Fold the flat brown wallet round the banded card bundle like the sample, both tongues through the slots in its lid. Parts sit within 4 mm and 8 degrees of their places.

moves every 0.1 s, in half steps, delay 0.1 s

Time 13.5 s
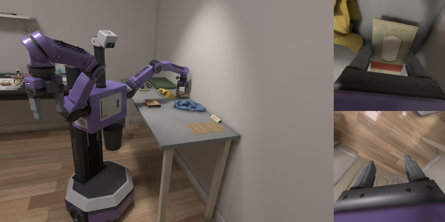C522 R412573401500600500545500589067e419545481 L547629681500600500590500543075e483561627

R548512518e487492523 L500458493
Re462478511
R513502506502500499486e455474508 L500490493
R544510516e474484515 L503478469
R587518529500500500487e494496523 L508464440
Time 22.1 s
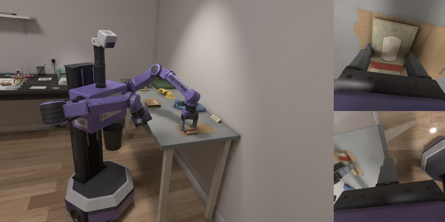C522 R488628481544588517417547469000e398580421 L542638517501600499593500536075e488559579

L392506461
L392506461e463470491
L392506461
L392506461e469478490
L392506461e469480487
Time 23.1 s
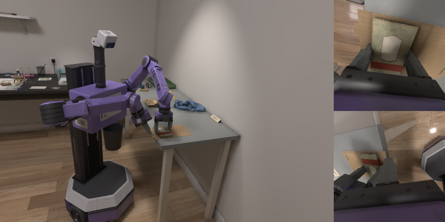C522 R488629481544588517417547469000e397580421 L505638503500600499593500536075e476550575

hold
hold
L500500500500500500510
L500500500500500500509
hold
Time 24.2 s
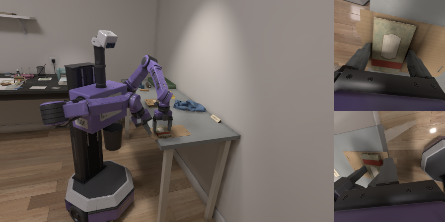C522 R488629481544588517417547469000e397580421 L504634503500600500593500536084e474549576

R487528545508500483500 L514498507500500500460
R479546569510500472500 L508506504500500500486
R477556580514500467500e499532488 L503510501
R484556573512498468500e509538489 L500514500
R496554551512498475500 L500520500
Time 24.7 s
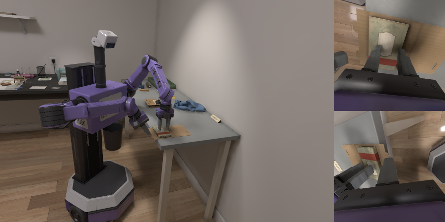C522 R485636491556580521425560472000e397584419 L507634504500600500593500536040e475549576

R508544530508498483500 L500520500
R521526517505498489500
R525508512503500493500
R522490507
R515480504501500497500
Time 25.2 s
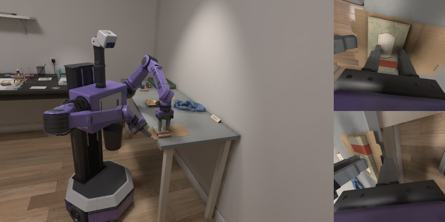C522 R488642497564573525432569474000e401588419 L507635504500600500593500536040e476549576

R512474504
R515476504
R519478507
R523482509
R524490508
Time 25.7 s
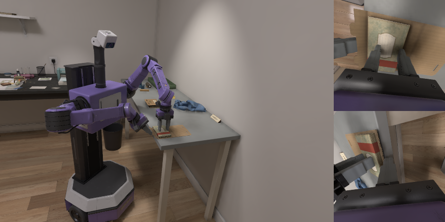C522 R490638498565572525433569474000e402585420 L507635504500600500593500536040e476549576

R524494508
R518498505
R511496502
R502486499
R495476496
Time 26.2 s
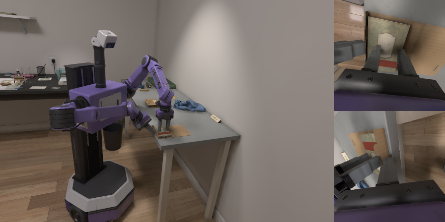C522 R493636499565572525433569474000e405584421 L507635504500600500593500536040e476549576

R493468497
R499468498 L500506500
R509476503 L500494500
R518484505 L514482507500500500496
R520492508502500499500 L546472518
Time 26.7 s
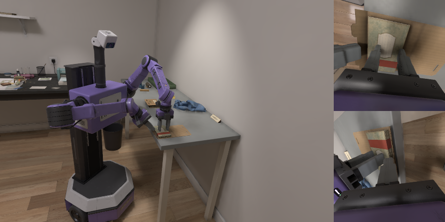C522 R493631499565572525433569474000e404582422 L507635504500600500593500536040e475549576

R520498508 L579470531500500500488
R520502508502500496500 L601482539
R522504507e517508503 L610494542500500500488
R519504507502500496500e517512503 L611500543
R514504507 L611504543500500500488
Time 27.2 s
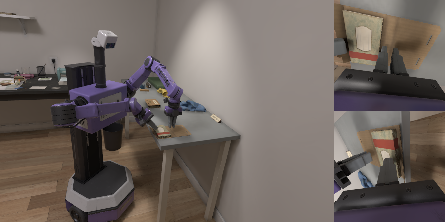C522 R497631500566571526434571475000e407582423 L523631510500600500593500536012e482553579

R511506505501500497500 L609504545
R508508504 L606514542502504499500
R506510501 L597530536503514498500
R503514501 L575542529505518497500
R502518499 L544544516
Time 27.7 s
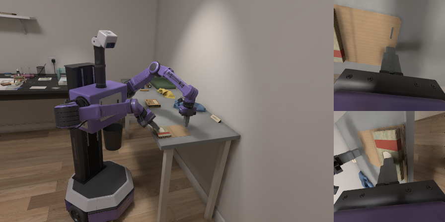C522 R499632501567570526435572475000e409583423 L545634519500600501595500532000e491562579

R500518500 L519536507
Le508510504
hold
R498510501
hold
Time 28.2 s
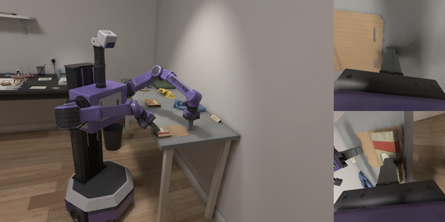C522 R500634501568569526436573475000e409584423 L549639520501600502596499528000e493565579

hold
L493502497
L489502495500502500500
L486502493
L486500493
L489496495497500499500
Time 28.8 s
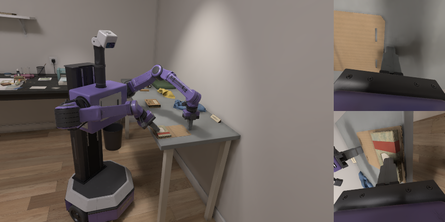C522 R500634501568569526436573475000e409584423 L547639520501600502596498527000e492564579

L493490497494500499500
L493486497482500498500
L495486496466500496500
L495486496454502492500
L495486496453500491500
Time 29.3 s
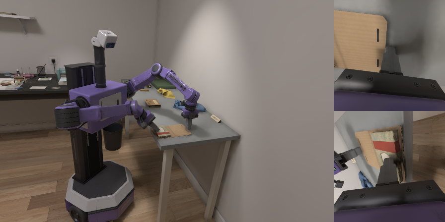C522 R499634501568569526436572475000e409584423 L547637519504600491596499528000e492561588

L493484497464486490500
L492480498479472497500
L489478498487472513500
L488474496487482531500
L484474494487494542500
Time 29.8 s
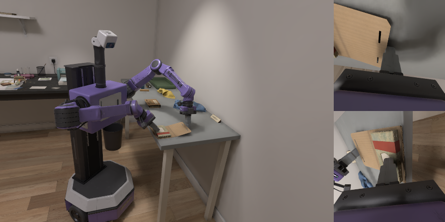C522 R499634501568569526436572475000e409584423 L545633519508596472592503539000e490558597

L482472491489502548500
L478470488496506551500
L472468487502512549500
L464466486508516548500
L454464485512518543500
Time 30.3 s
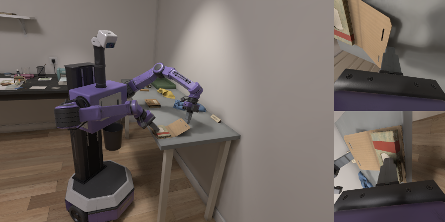C522 R499634501568569526436572475000e409584423 L542627518477592469586534537000e496566593

L446462488515520536500
L444466492515518529500
L442478496511514519500
L443496497
L447524497
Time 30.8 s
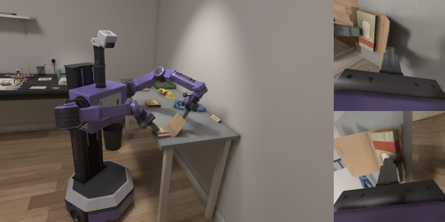C522 R499634501568569526436572475000e409584423 L531621516455587481582549531000e496567586

L455554497
L462576497e507508522
L471584496
L482568495
L489546495
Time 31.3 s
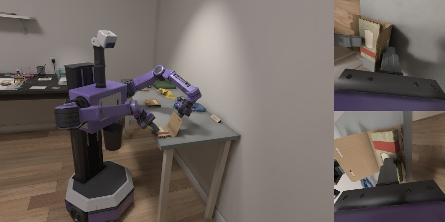C522 R499634501568569526436572475000e409584423 L522632516454587482581550531000e497568590

L491518497
L487498494
L480486492
L472482490
L471484488
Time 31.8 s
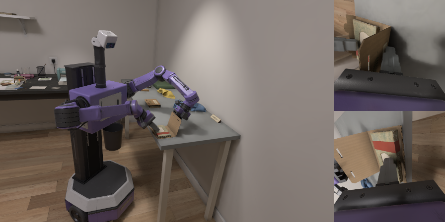C522 R499634501568569526436572475000e409584423 L520634515454587482581549531000e496567590

L471488488
L471494488
L471498488
L478500493
L488502496
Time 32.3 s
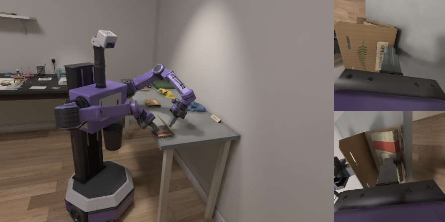C522 R499634501568569526436572475000e409584423 L514632512454587482581550531000e495564591

hold
hold
L500502500
hold
R502504499 L494502499502500499500
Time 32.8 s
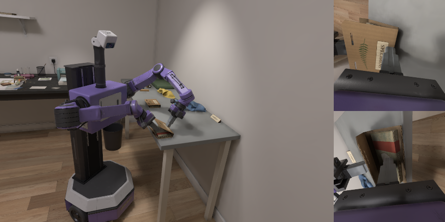C522 R499634501568569526436572475000e409584423 L513632512454587482581550531000e494564591

R502496499 L486502497502498496500
R492488496 L483502497504496495500
R473480489500498500500
R449480481498498501500 L493502500502498496500
R432488474498498504500 L497502499503500493500
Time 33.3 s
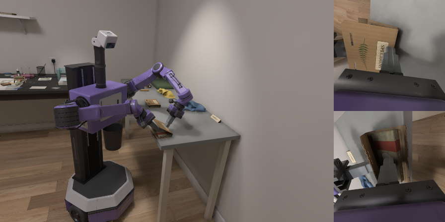C522 R497632500567569526435572475000e405583422 L511632512456588482582548533000e493562591

R432508474 L497504499506500487500
R445532479500500500500 L500506500509500477500
R468542492502500496500e476534482 L500506500512500471500
R493538512504500492500 L500506500514502467500
R514522522505500489500 L497506499514502467500
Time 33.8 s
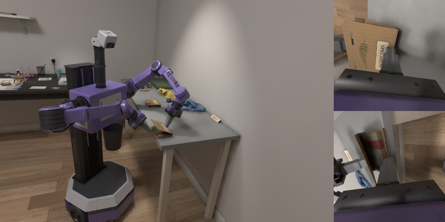C522 R486635497567569526436572474000e396587418 L510632512468594486587535535000e488557589

R526508524505500489500 L499506498513500469500
R525504519504498492500 L499506498510500476500
R521504513502498496500
L503506501503500493500
hold
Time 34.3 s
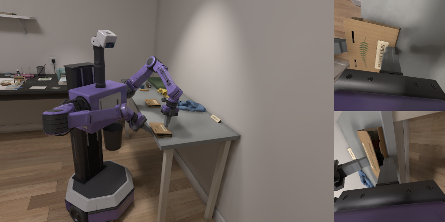C522 R489636500571564528440577476000e400589418 L510633511485599494592517536000e483552586

R505502504
hold
hold
R503502501
R500502500500500500500 L502502499
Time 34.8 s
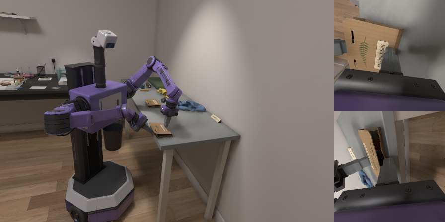C522 R490636500571564528440577476000e401588419 L510633512485599494592516536000e483552586

R492504498500502500500 L504504499
R486506497500506500500 L508504502
R486512497498504504500 L509504503
R492516498497504507500 L512504504
R504514502 L513506506
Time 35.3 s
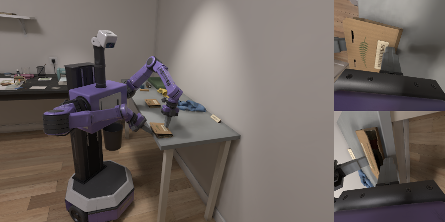C522 R488638500571565526439576477000e400588418 L511633512485599494592516536000e483552586

R516508506 L513506506
R522498507499500503500
R522492507
R517486508502500496500
R513486508503500493500
